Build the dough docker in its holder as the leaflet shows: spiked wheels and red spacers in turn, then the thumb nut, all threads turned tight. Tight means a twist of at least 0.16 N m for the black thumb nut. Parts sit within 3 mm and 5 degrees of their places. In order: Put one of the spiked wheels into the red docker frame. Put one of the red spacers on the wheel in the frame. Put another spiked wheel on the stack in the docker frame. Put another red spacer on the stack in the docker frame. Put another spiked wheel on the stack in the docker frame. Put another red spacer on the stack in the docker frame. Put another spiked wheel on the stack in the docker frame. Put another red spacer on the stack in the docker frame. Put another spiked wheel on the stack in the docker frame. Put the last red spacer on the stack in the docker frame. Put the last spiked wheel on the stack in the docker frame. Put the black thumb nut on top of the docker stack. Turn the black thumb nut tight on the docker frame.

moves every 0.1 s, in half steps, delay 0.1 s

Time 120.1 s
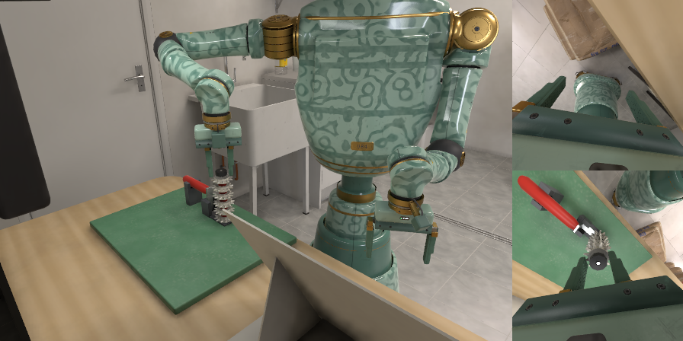C524 R471599469500600500598500522040e435526528 L572633422501600499403501522110e617595477

R502498499500388500500
R501500502500388500500
R500500500500388500500e499494498
R500498500500388500500
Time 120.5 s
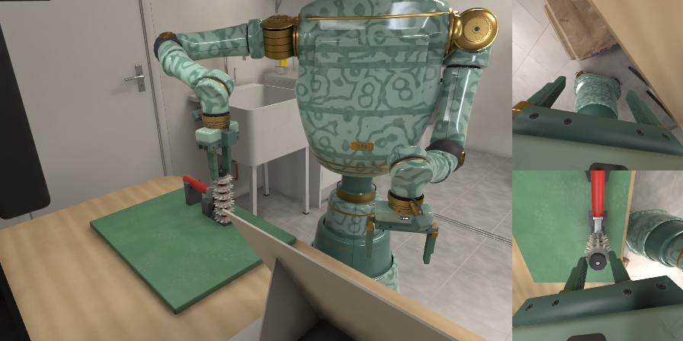C524 R471599469500600500549500587040e435526528 L572633422501600499403501522110e617595477

R500498500501388502500
R501500502501388502500
R500498500500388500500
R500498500500388500500
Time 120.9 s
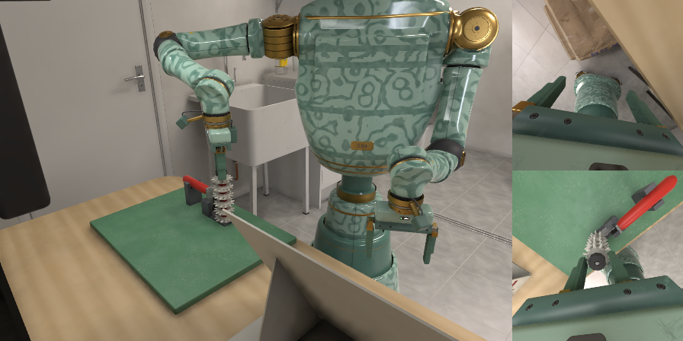C524 R471599469500600500459500591040e435526528 L572633422501600499403501522110e617594477

R501500502500388500500
R503500501500388500500
R500498500500388500500
R500498500501388502500
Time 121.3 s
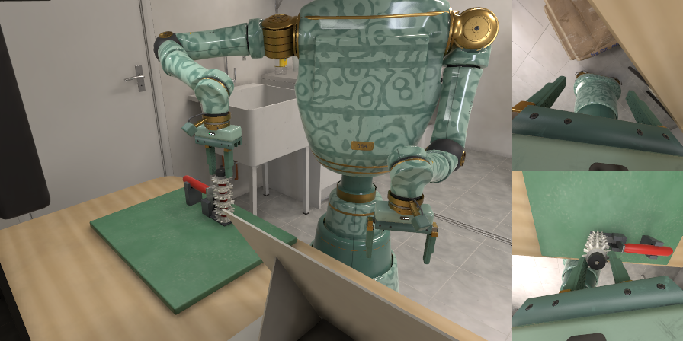C524 R471599469500600500409500541040e435526528 L572633422501600499403501522110e617594477

R500500500501388502500
R502500499500388500500
R500498500502388499500
R501498502502396499500e499492496
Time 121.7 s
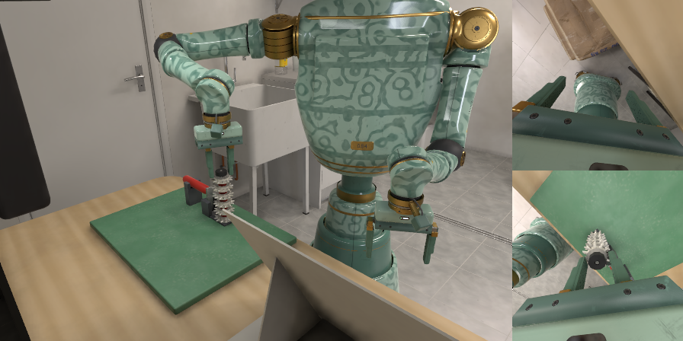C524 R471599468500600500413499451040e435527528 L572633422501600499403501522110e617594477

R501500502500434500500
hold
R501500502500496500500
R500498500
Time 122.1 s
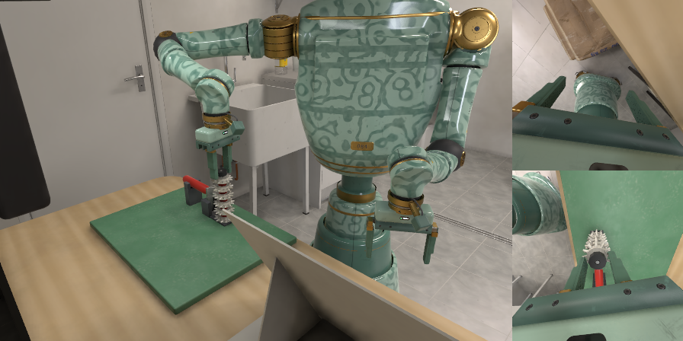C524 R471599469500600500438500421040e435526528 L572633422501600499403501522110e617594477

hold
R500500500500502500461
hold
hold
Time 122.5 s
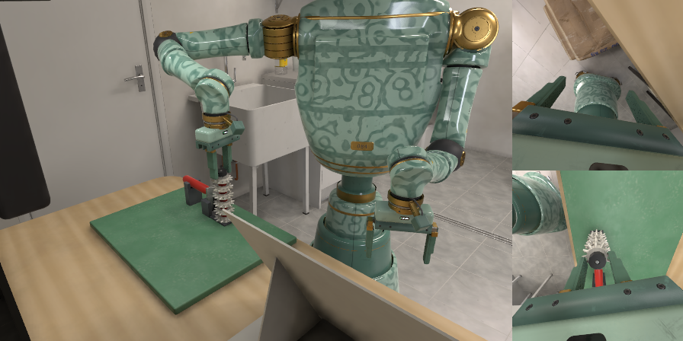C524 R471599469500600500439500421032e435526528 L572633422501600499403501522110e617594477

hold
R500498500500506500500
R500498500500544500500
R500500500500586500500
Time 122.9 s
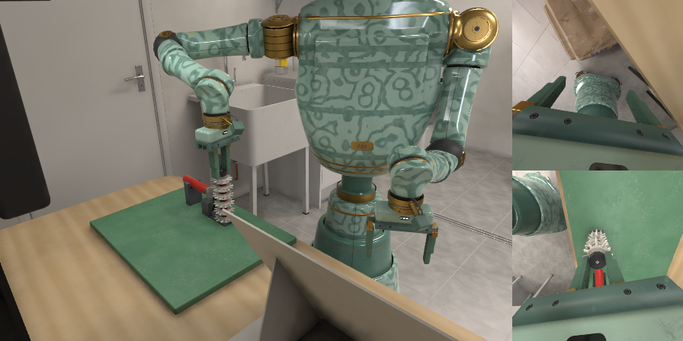C524 R471599469500600500434500425027e435526528 L572633422501600499403501522110e617594477

R500500500500606500500
R500500500498610501500
R500500500498610501500
R500500500498608501500
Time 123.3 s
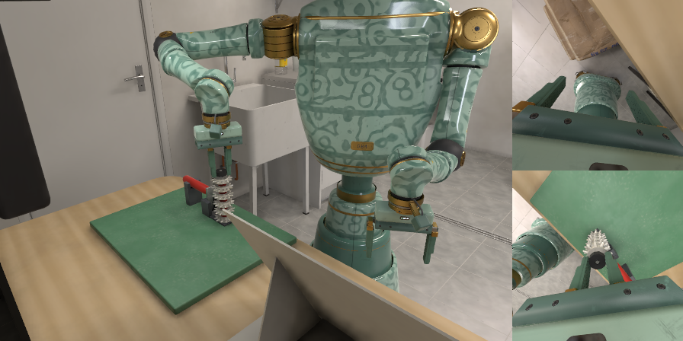C524 R471599469500600500402500482027e435526528 L572633422501600499403501522110e617594477

R500500500498608501500
R500500500498608501500
R498500501498610501500
R498500501498610501500
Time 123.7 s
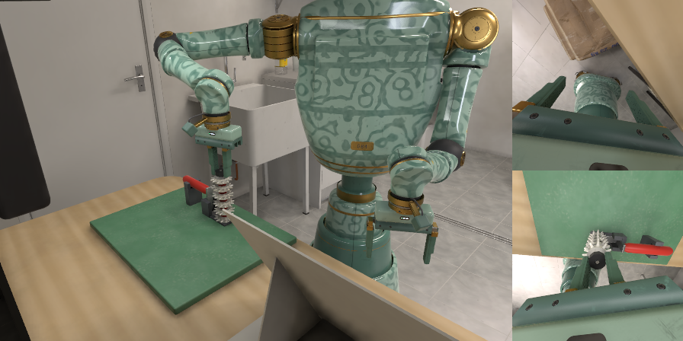C524 R471599469500600500419500558027e435526528 L572633422501600499403501522110e617594477

R498500501501608502500
R498500501500608500500
R498500501500610500500
R499500503500610500500
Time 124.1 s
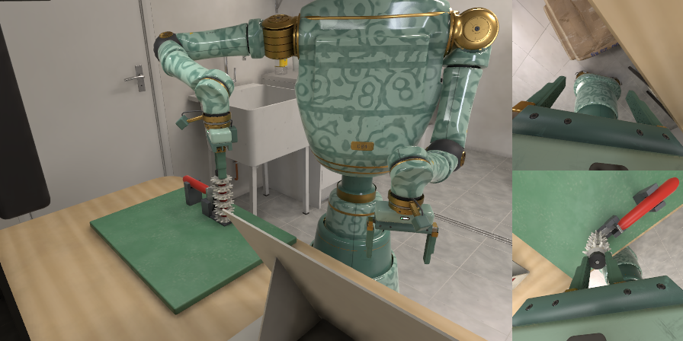C524 R471599468500600500486500599027e435526528 L572633422501600499403501522110e617594477

R499500503498610501500
R499500503498610501500
R498500501500610500500e499492496
R498500501500604500500
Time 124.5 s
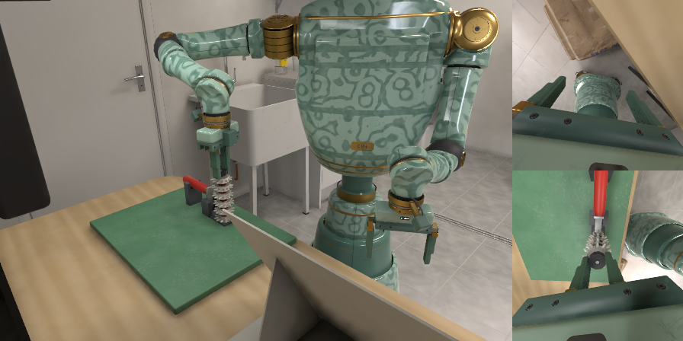C524 R471599468500600500570500571027e435526528 L572633422501600499403501522110e617594477

R499500503498576501500
R499500503499546503500
R499500503500530500500
R496500501500528500500
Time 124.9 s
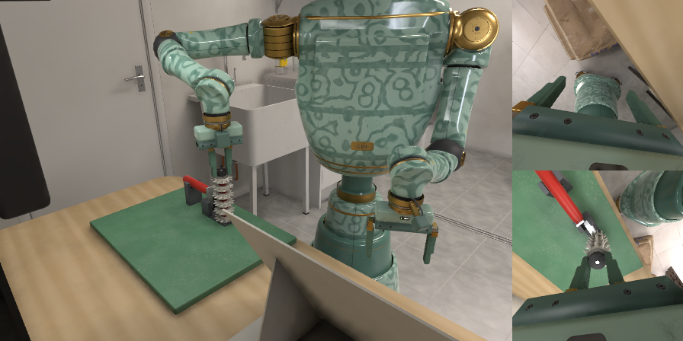C524 R472599468500600500595500532027e435526528 L572633422501600499403501522110e617594477

R499500503500528500500
R499500503499526503500
R499500503499526503500
R498500501500528500500
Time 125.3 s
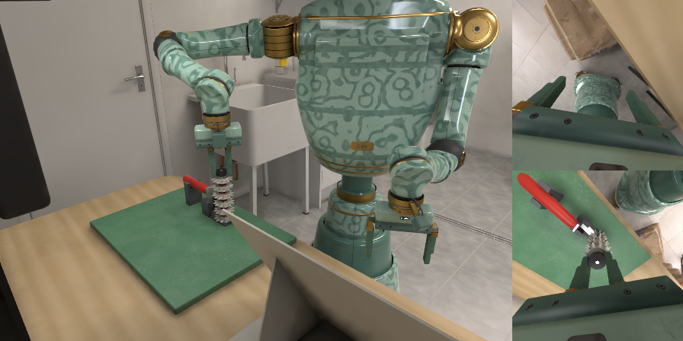C524 R472599468500600500599500512027e435526528 L572633422501600499403501522110e617594477

R496500501500528500500
R499500503500528500500
R499500503501522502500
R499500503501514502500
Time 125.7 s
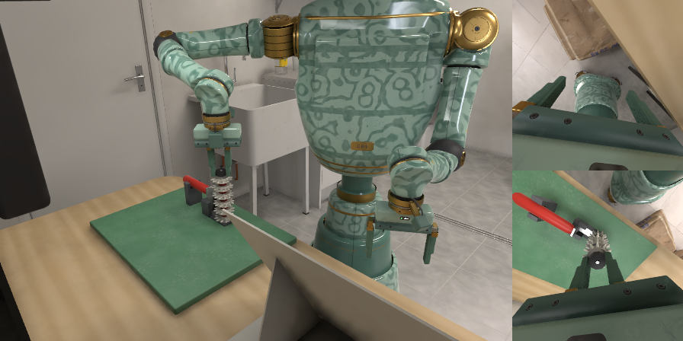C524 R471599468501600500600499491027e435526528 L572633422501600499403501522110e617594477

R500500500500500500500
hold
hold
hold
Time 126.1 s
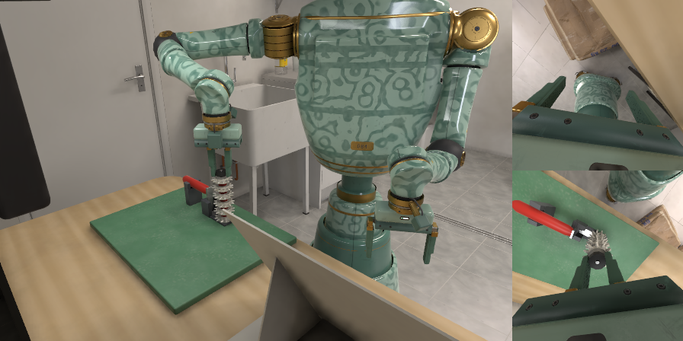C524 R471599468500600500599500487027e435526527 L572633422501600499403501522110e617594477

hold
R501498502500498500518
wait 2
R500500500
R500500500498500501515
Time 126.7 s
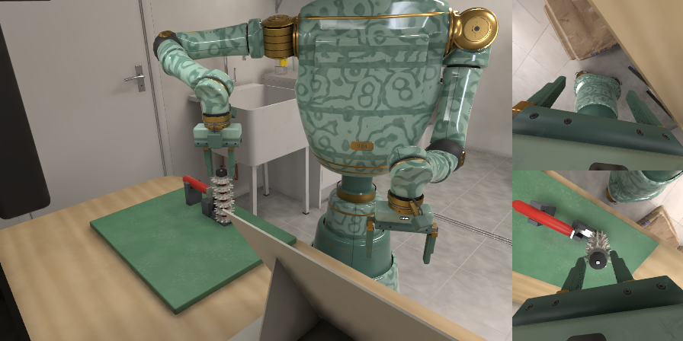C524 R471599469500600500599500488045e435526527 L572633422501600499403501522110e617594477

R500488500
R501468502500500500500
R505446496
R513428489
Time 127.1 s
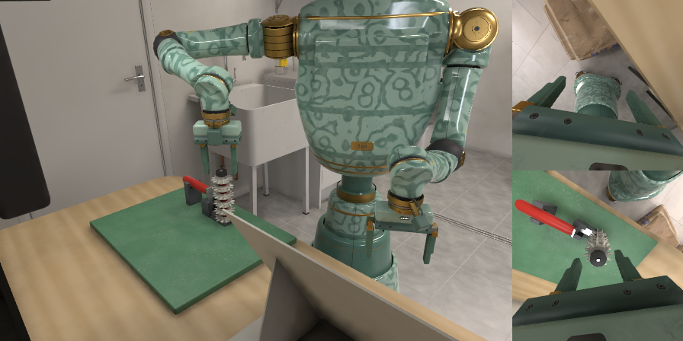C524 R471596469500600500599500488060e435525528 L572633422501600499403501522110e617594477

R530426477
R547438463
R550456460
R542472467
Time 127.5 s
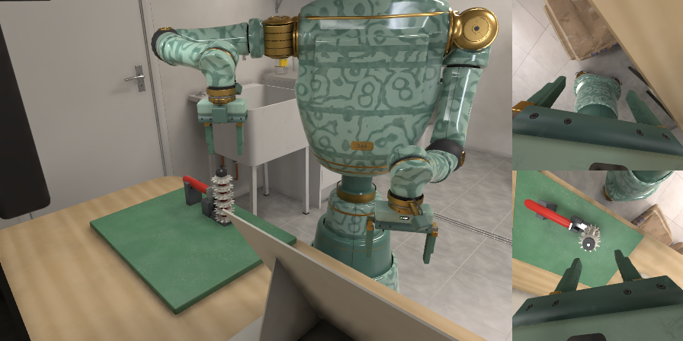C524 R477582464500600499599499488060e435523522 L572633422501600499403501522110e617594477

R527484480
R512494492
hold
hold
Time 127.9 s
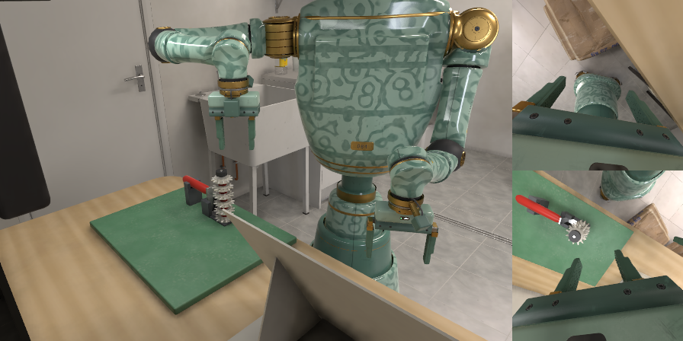C524 R483578459500600500599500488060e436522513 L572633422501600499403501522110e617594477

hold
hold
R501498502
hold
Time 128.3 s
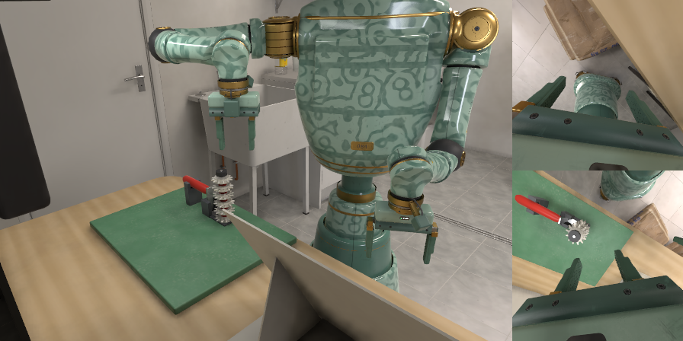C524 R483578459501600500599499488060e436522513 L572633422501600499403501522110e617594477

hold
hold
hold
hold
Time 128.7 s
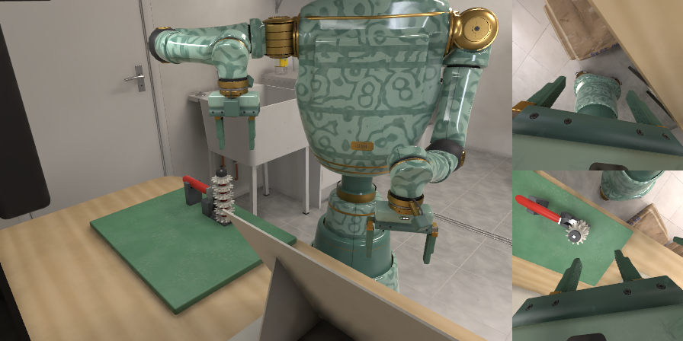C524 R483578459501600500599499488060e436522513 L572633422501600499403501522110e617594477

done
